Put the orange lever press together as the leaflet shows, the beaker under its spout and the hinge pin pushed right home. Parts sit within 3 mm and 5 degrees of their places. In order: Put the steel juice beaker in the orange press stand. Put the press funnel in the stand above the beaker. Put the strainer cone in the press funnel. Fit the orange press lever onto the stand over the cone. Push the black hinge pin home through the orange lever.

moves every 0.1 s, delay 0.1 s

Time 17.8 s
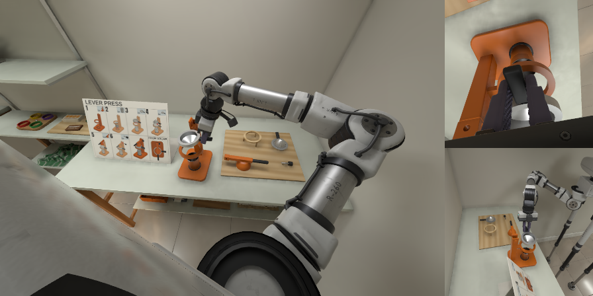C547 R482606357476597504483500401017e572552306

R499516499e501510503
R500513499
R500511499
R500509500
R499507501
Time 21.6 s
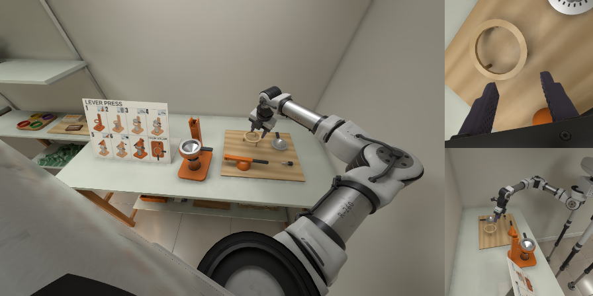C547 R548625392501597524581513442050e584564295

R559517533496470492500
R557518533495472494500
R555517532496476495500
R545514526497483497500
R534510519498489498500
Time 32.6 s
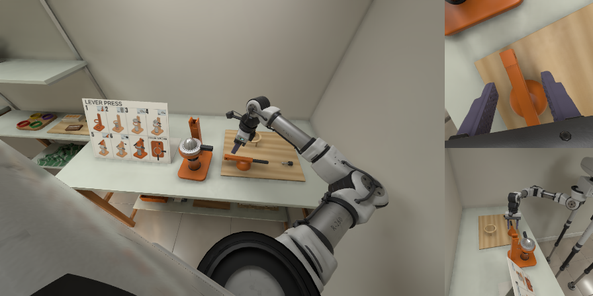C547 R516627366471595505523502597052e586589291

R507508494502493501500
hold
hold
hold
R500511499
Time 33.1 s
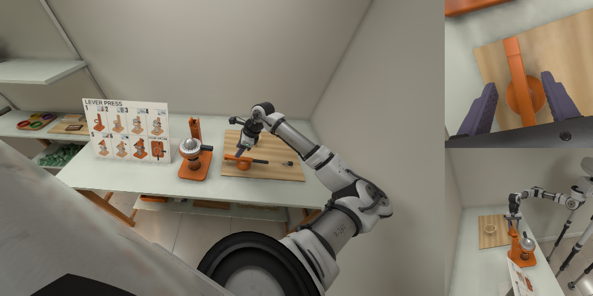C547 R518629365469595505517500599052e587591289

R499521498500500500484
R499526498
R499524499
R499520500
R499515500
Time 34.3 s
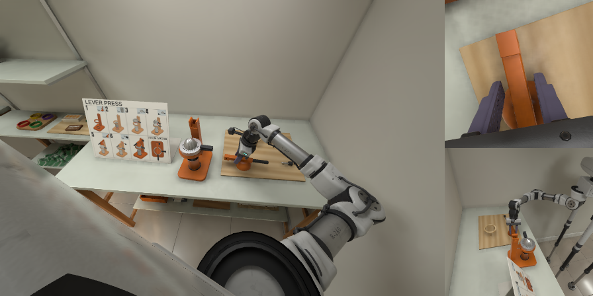C547 R518642364469595505517500599036e587597287

hold
hold
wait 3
R500489500
R499477500499503499500
R495460501498512498500
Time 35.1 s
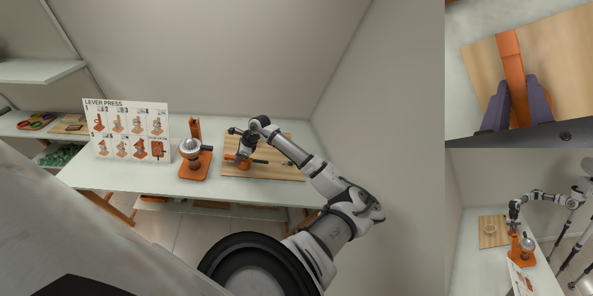C547 R517640364469595505517500599019e587595288

R489449502498521496500e498470513
R483447503498527496500
R478452503498529496500
R475458504498531496500
R474460504499531497500
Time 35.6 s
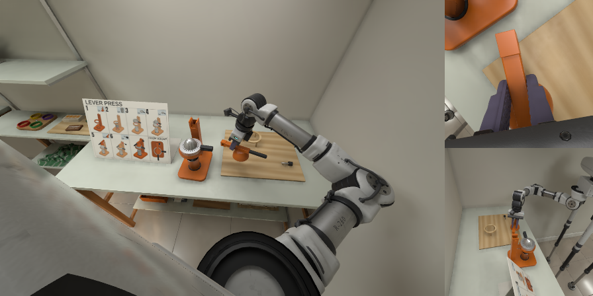C547 R511619365477597511551502586019e585582294

R474462503500531498500
R474464503500531498500
R472466503501531499500
R469466504502531499500
R465469504503531500500
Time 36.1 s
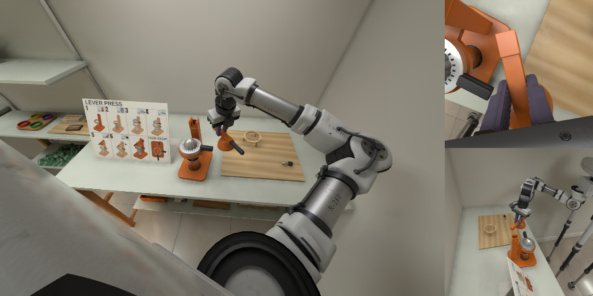C547 R496599367491597521591499542019e573560307

R461473504504531500500
R455481504505530501500e459474525
R451489504505528501500
R456500503504521501500
R466507502502513501500
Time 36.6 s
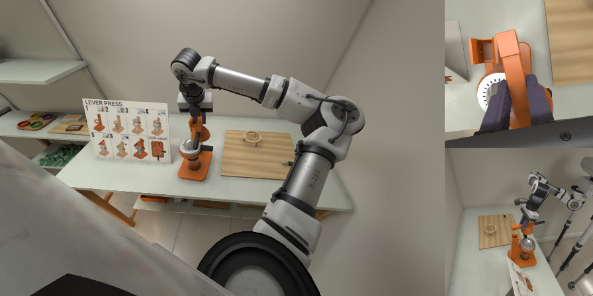C547 R477589369502596529600499495019e557549317

R482507501501506501500
hold
hold
hold
R500503499
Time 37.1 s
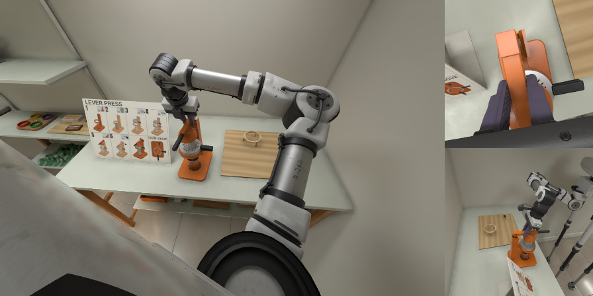C547 R468592369505595531599500483019e549547321

R501507498
R501511498
R501514499
R500515500
R500515500
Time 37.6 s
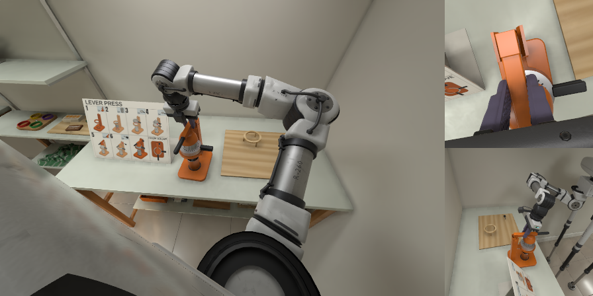C547 R468597369505595531599500483019e550549322

R500511500
R500508500
R500505501
R500504501
hold
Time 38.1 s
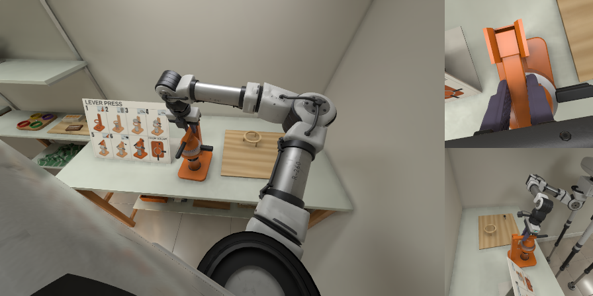C547 R468602369505595531599500483019e550551322

R500500500
R500500500
hold
hold
R500501500500500500514
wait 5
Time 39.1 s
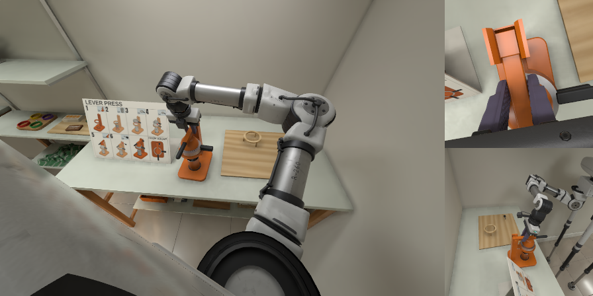C547 R468603369505595531599500483029e550552322

hold
hold
R500487496
R503475492500501501518
R521472488501507502500
R543481488501514504500
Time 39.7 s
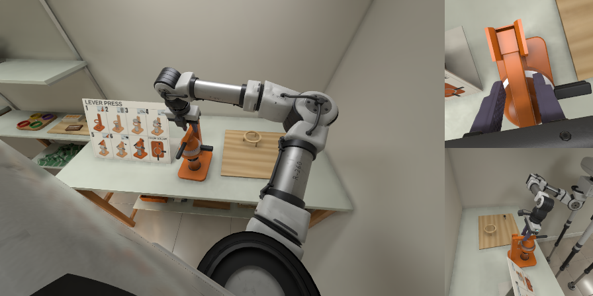C547 R468598368505595531599501483033e551549321

R559497491501518506500e548507468
R564512495500521507500
R566522498500523508500
R565525499499524509500
R564526499499525511500
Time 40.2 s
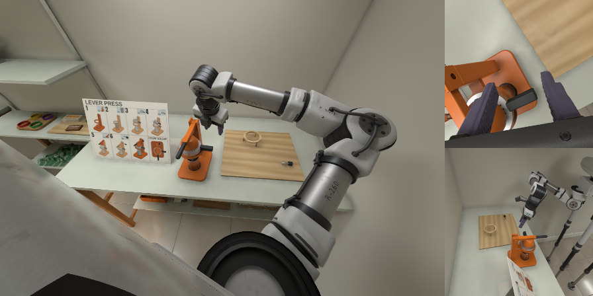C547 R496598364505595531588511453051e573553305

R564526499498526512500
R564527499497526513500
R563527499495526513500
R563527498494527514500e520532462
R562526498493527514500
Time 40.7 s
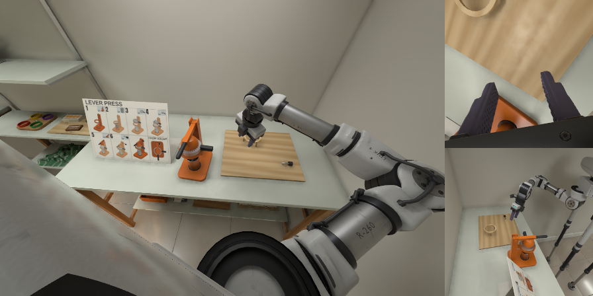C547 R528611364496597526554523419051e591567283

R562527498492526514500
R562526498491524514500
R562527498490523514500
R562526498489522514500
R561526498488520512500
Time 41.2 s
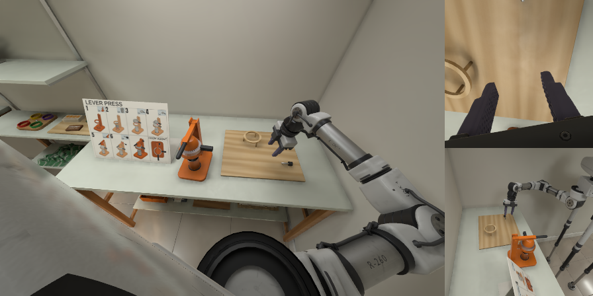C547 R560625363481597516508518402051e597581268

R558525498489517511500
R547520499492512507500
R535514499495507504500
R519507499498503501500
hold
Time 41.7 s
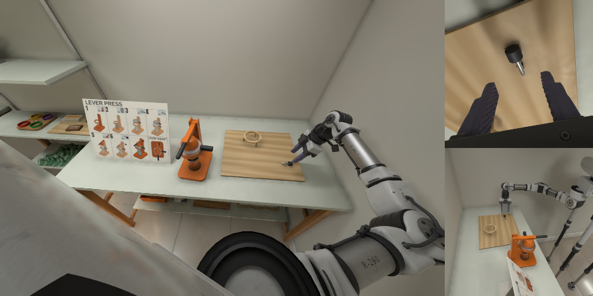C547 R586636362467594507480500402051e596586269

hold
hold
R500500501
R500502501500499500500
R499510501500496500500
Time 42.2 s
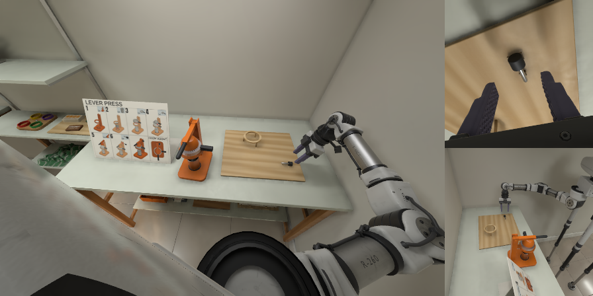C547 R588636362467594507479500402051e596586269

R498519501500492501486
R498526502500491501500e496515509
R498527501500492501500e496515508
R498523500500495500500e497512505
R498516500e498509502
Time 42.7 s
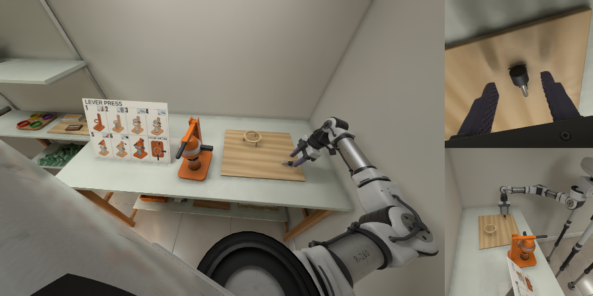C547 R587645363465594503491500400045e594591272

R499509500
R500504500
hold
hold
R500499500500500500462
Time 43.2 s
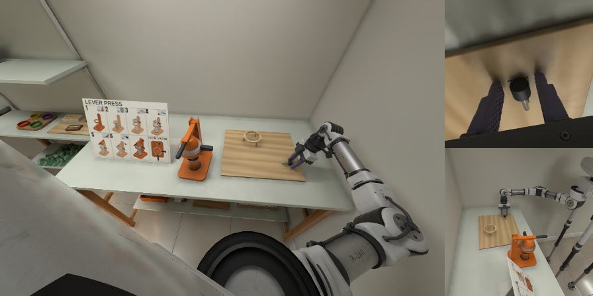C547 R587650363466594503492500400037e594593272

hold
hold
hold
hold
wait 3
R499491500
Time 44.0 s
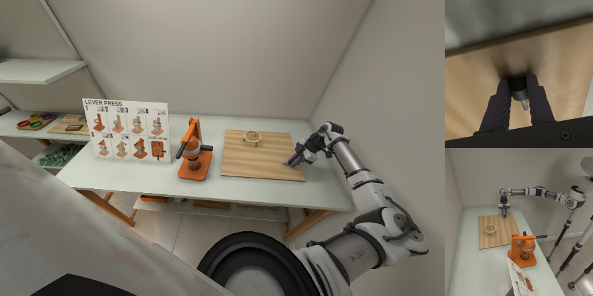C547 R587650363466594503492500400020e594593272

R495481501
R481472503
R465469506500501500500
R451470508
R445471509500501500500
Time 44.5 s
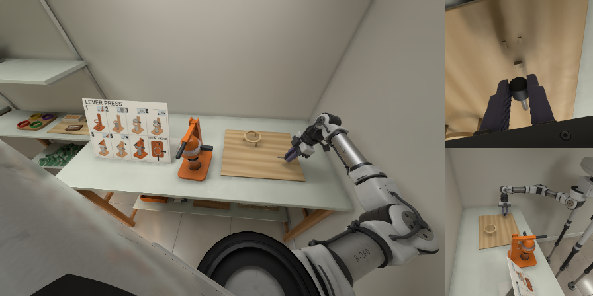C547 R577638364466594503492500400020e595589272

R443473509500501501500
R442474508500502501500
R441476508
R441476509500502500500e491489524
R441476509500502500500e489491526
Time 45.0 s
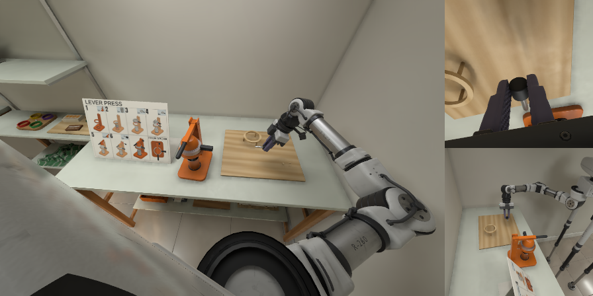C547 R548625369466594504489500401020e593583279

R441476509500502500500e487488528
R441476509
R441476509500502500500
R441476509
R442477509500502501500
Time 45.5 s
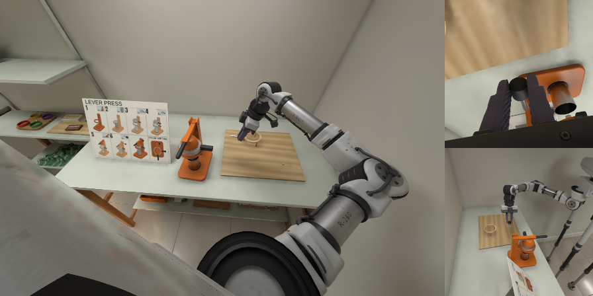C547 R517613373467594505486500401020e586575294

R443477509
R446478508
R455482506501501500500e476489525
R468487505
R483494503
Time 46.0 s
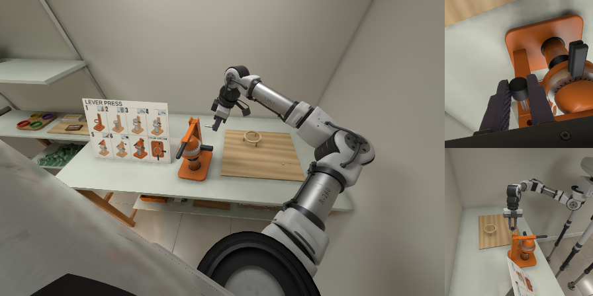C547 R491603377467594506484500401020e573567309

R494498501
hold
hold
R496500501503499499500
R492500502506499498500
R491499502506499498500
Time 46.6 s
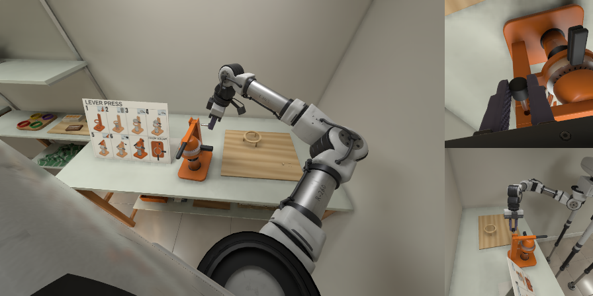C547 R488602377467594507484502401020e570566311

R493499502
R494500502
R494501501
R493500501
R492500501
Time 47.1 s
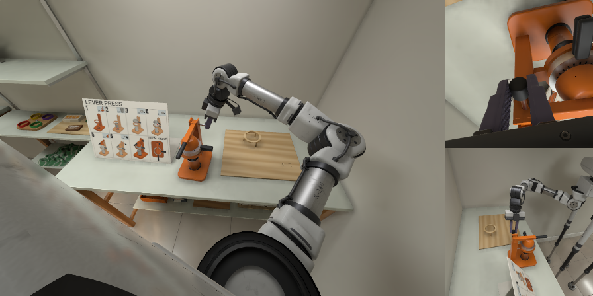C547 R484602378468594512485507401020e568565313

R491500502
R491500501
R491499501
R491499501
R491500502
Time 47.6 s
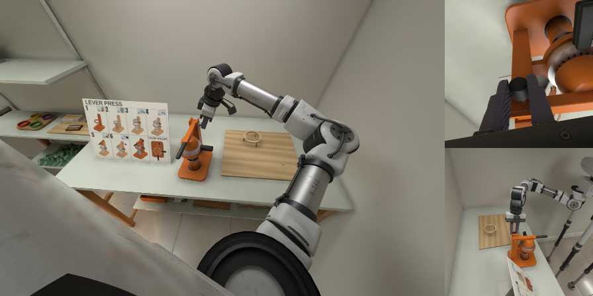C547 R480602379468594512485507401020e566564315

R492500502
R495500501
hold
hold
R498500500500500500516
hold
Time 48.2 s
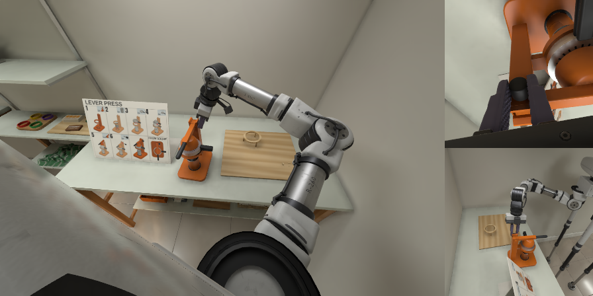C547 R477602379469594512485507401020e564564316

hold
hold
hold
hold
R502496499
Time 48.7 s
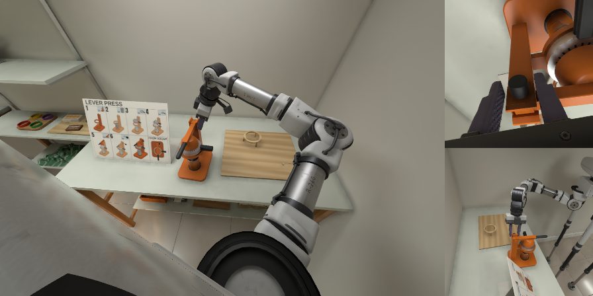C547 R476602379469594512485507401036e564563317

R507488498
R513480494
R519475487
R524477479
R527483473
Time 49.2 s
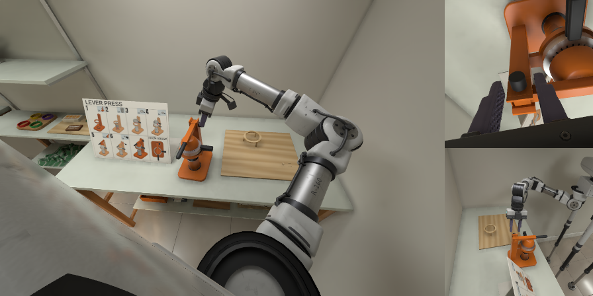C547 R481595377469594512485507401036e567560313

R525490474e523501477
R520494479
R512496486
R506498493
hold
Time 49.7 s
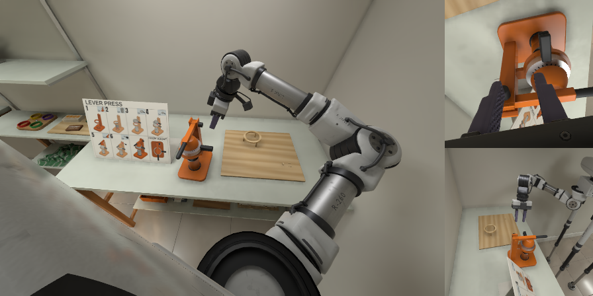C547 R492589365469594512485507401036e577560302

hold
hold
hold
hold
hold
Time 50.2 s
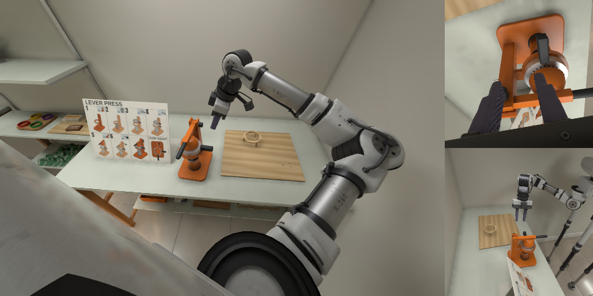C547 R492589365469594512485507401036e577560303

hold
hold
hold
hold
hold
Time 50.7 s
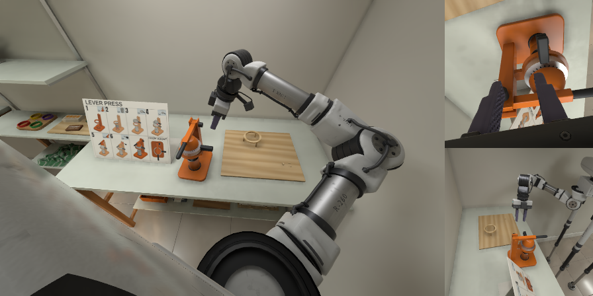C547 R492589365469594512485507401036e577560303

done
